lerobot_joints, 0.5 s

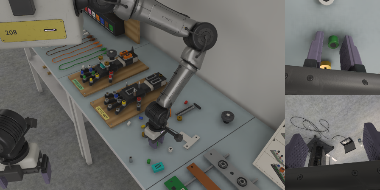R joints 69 13 -76 89 69 -98 72, 518 13 336, 0 0 -100, 0 100 0, 94. L joints 3 68 -68 107 35 -47 -85, 199 401 20, 0 0 -100, 63 -78 0, 31. Torso joints 543. Base. Camera 936 260 958, -74 8 -67, 12 99 -1
{"right_j1.pos": 68.9, "right_j2.pos": 12.5, "right_j3.pos": -75.9, "right_j4.pos": 88.6, "right_j5.pos": 68.9, "right_j6.pos": -98.2, "right_j7.pos": 72.1, "right_grip.pos": 100, "left_j1.pos": 3.4, "left_j2.pos": 68.3, "left_j3.pos": -67.5, "left_j4.pos": 107.1, "left_j5.pos": 34.5, "left_j6.pos": -46.6, "left_j7.pos": -85.3, "left_grip.pos": 32, "t1.pos": 542.6, "forward.pos": 0.0, "left.pos": 0.0, "turn_left.pos": 0.0}

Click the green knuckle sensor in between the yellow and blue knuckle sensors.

{"right_j1.pos": 68.9, "right_j2.pos": 12.5, "right_j3.pos": -75.9, "right_j4.pos": 88.6, "right_j5.pos": 69.0, "right_j6.pos": -98.2, "right_j7.pos": 72.0, "right_grip.pos": 100, "left_j1.pos": 3.4, "left_j2.pos": 68.3, "left_j3.pos": -67.5, "left_j4.pos": 107.1, "left_j5.pos": 34.5, "left_j6.pos": -46.6, "left_j7.pos": -85.2, "left_grip.pos": 0, "t1.pos": 542.6, "forward.pos": 0.1, "left.pos": 0.1, "turn_left.pos": 0.0}
